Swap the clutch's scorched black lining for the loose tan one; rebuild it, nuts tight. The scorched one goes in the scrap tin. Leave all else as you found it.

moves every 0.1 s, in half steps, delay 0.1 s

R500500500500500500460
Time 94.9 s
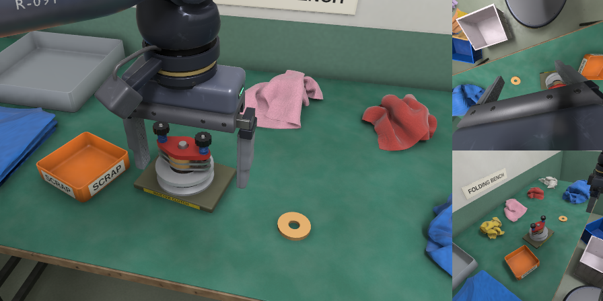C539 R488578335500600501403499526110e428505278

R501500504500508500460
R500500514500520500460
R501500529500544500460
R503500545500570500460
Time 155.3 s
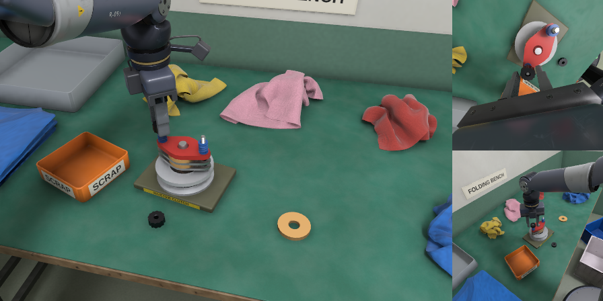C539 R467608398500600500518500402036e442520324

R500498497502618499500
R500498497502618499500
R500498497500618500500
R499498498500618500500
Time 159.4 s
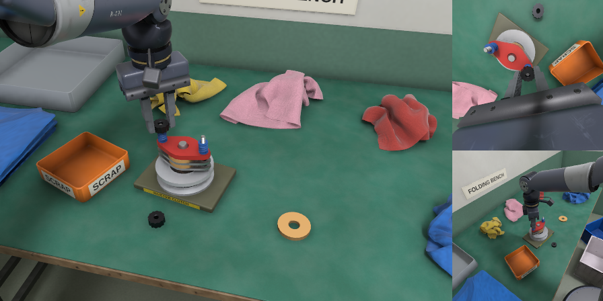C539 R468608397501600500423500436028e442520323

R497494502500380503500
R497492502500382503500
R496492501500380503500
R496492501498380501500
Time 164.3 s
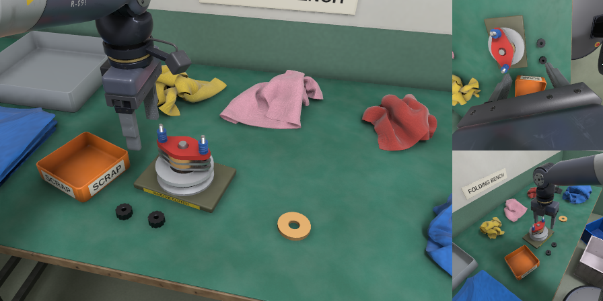C539 R468599385500600500475500403074e439513311

R560502550500522500500
R542508534502518499500
R520516515502512499500
R505516504502506499500
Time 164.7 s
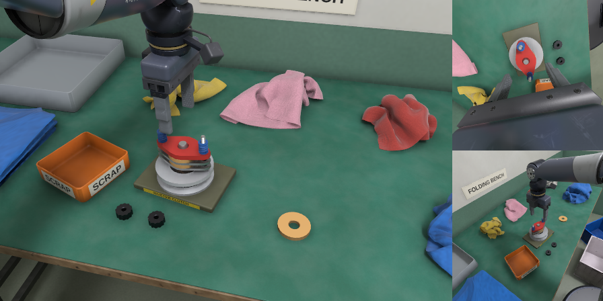C539 R477601394500600500462500407074e445518320

R500508500
R500502500500500500500
hold
hold
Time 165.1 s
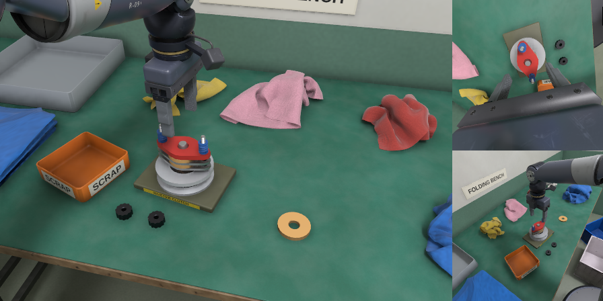C539 R477602394500600500461500408074e445519320

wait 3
R500512497
R500528497
R500546497
R500558497
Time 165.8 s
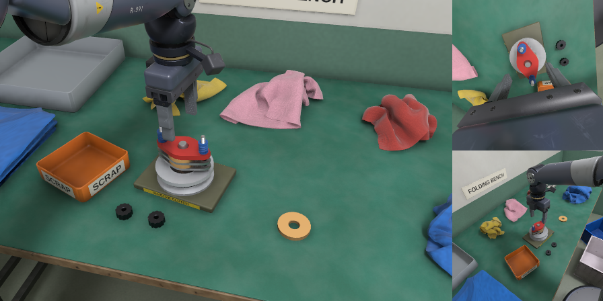C539 R477606394500600500461500408074e446520322

R500566497
R500564497
R500550497
R500534497
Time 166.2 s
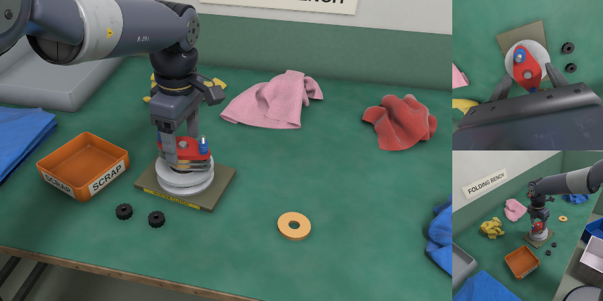C539 R477620393500600500461500408074e448523326

R500516500
R499504498
hold
R500498497500500500460
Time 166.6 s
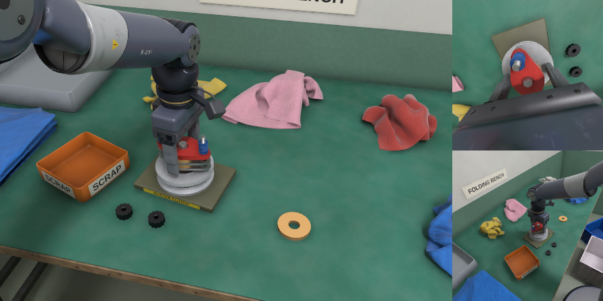C539 R477624393500600500461500408074e448524327

R500498497500500500460
R500498500500500500460
R500498500500500500460
R499500498500500500490
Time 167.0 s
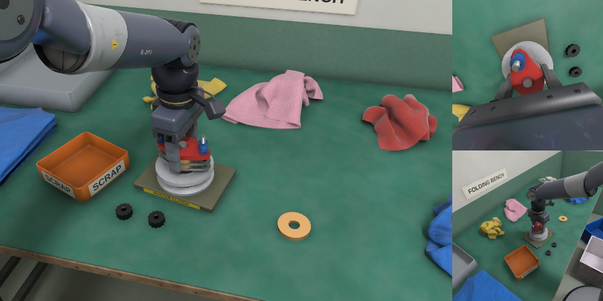C539 R478624393500600500461500408058e448524327

R499500498500500500490
R499500498500500500490
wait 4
R499488498
R499476498
R502456499
R502442499
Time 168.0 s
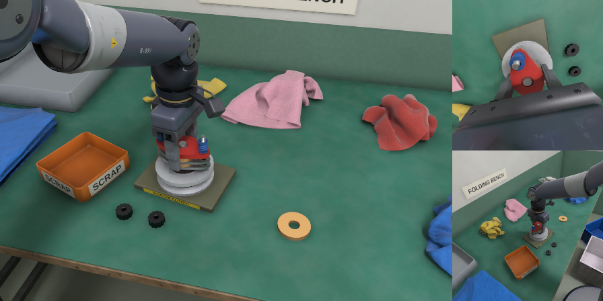C539 R477621393500600500461499408058e447522325

R502432499
R499434498
R500436500
R501440502
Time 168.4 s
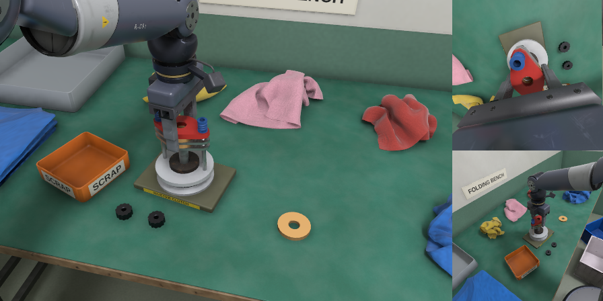C539 R477608393500600500461500408058e445519321

R507450513
R511466526
R522482551
R530492570
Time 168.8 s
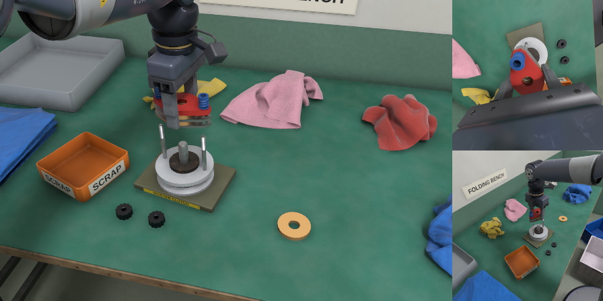C539 R479600398500600500461500408058e447522325

R536504582
R536512585
R531532574
R525552559
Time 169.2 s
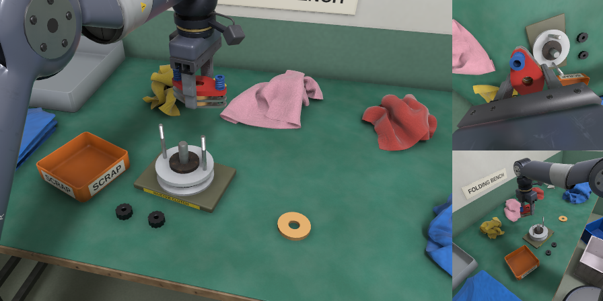C539 R487602416500600499462499408058e454539341

R516574536
R506588515
R502594503
R502586499
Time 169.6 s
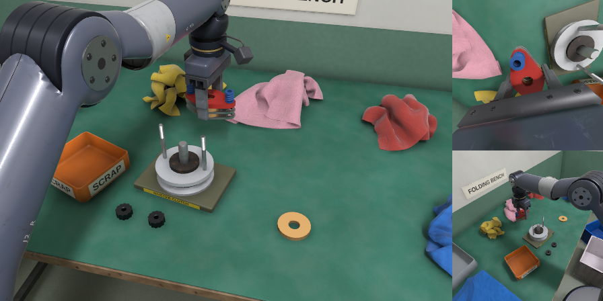C539 R489621423500600500462499408058e457548347

R500570497
R500550497
R499530498
R499514498
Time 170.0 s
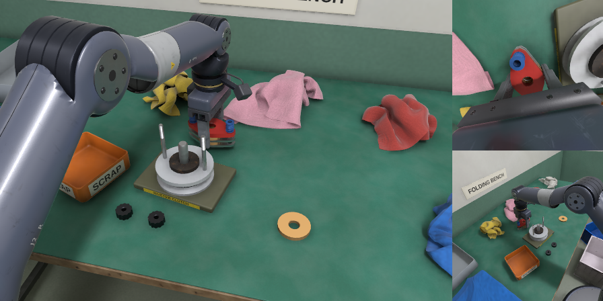C539 R490636423500600500461500408058e457552349

R499502498
R500498497
hold
hold
R500502497500500500516
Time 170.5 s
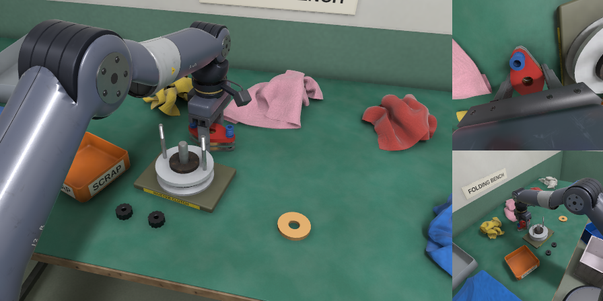C539 R489637423500600500461500408058e457552350

hold
hold
hold
R499492498
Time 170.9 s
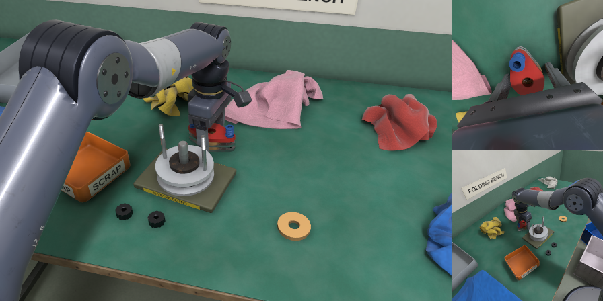C539 R490637423500600500461500408074e458553350

R499480498
R499458498
R499436498
R499418498
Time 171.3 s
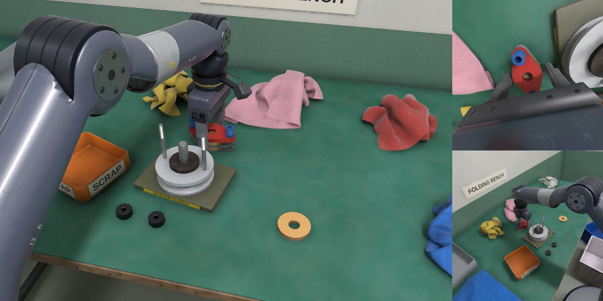C539 R489629423500600500461500408074e457550348

R500406497
R497402490
R492402479
R483418458
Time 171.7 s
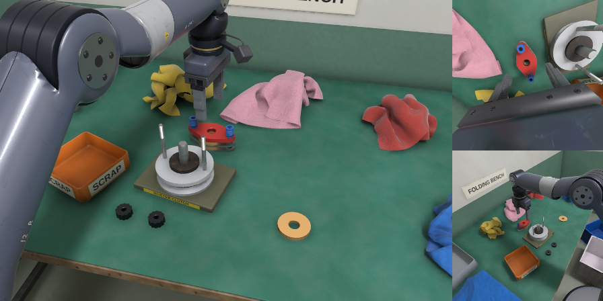C539 R489609421500600500462500408074e455543344

R472440434
R468464417
R465484410
R466496414
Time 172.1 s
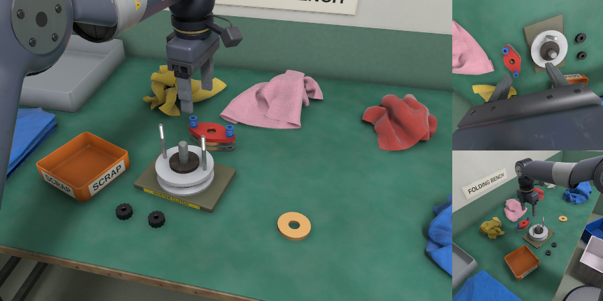C539 R482600405500600500461500408074e449525329

R469500429
R480506451
R489516474
R496516491
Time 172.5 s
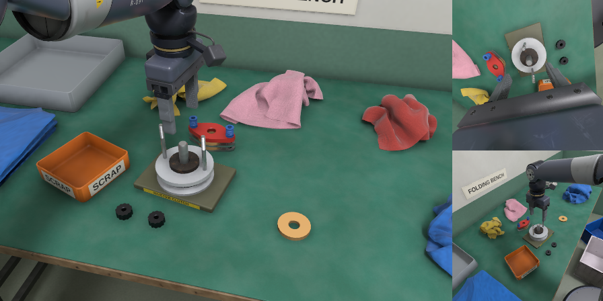C539 R478602394500600500461500408074e445519320

R499508498
hold
hold
hold
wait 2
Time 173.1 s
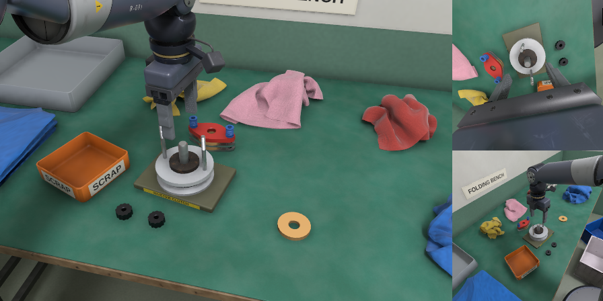C539 R477603394500600500461500408074e445519321

hold
R500514497
R500530497
R502548499
R500560500
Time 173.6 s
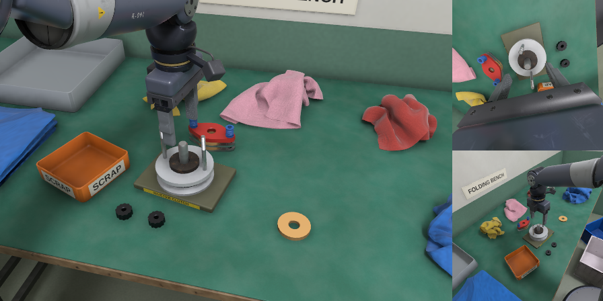C539 R478610393500600500461500408074e446520322

R499568498
R499566498
R500552497
R500536497
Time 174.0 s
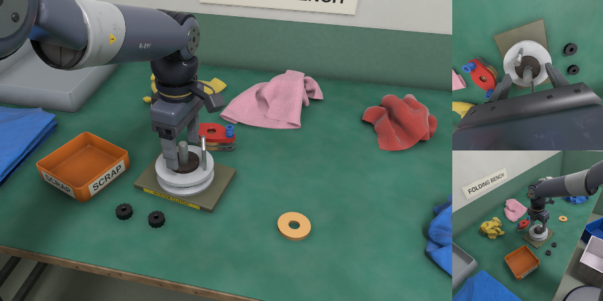C539 R477623394500600500461500408074e448524327

R500518497
hold
hold
R499498498500500500460
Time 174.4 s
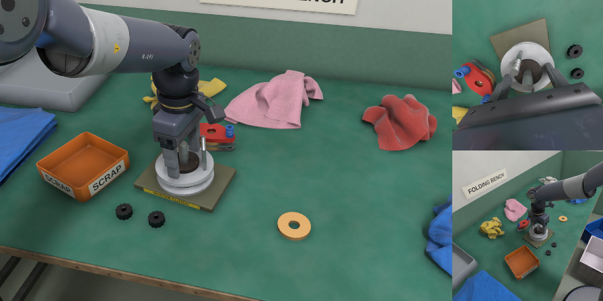C539 R478626393500600500461500408074e448524327

R500498500500500500460
R500498500500500500460
R500498497500500500460
R500498497500500500490
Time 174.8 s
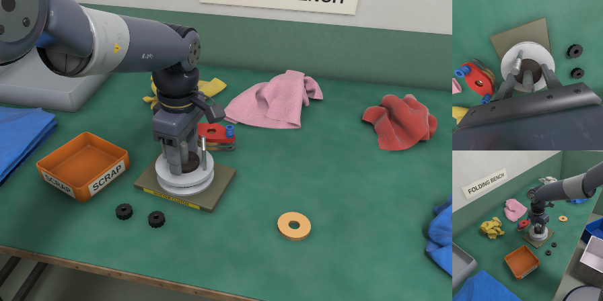C539 R478626394500600500461500408056e448524328

R499498498500500500490
R499498498500500500490
hold
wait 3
R502484499
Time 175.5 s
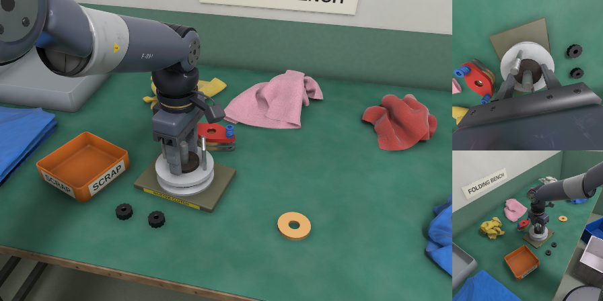C539 R477626393500600500461500408056e448524328

R502466499
R499444498
R499430498
R499416498
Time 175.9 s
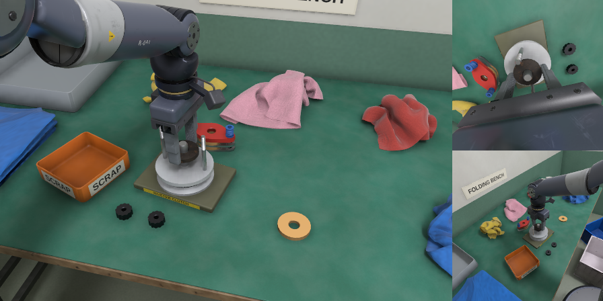C539 R477615394500600500461500408056e447521324

R499414498
R483432500
R462458502
R434480508
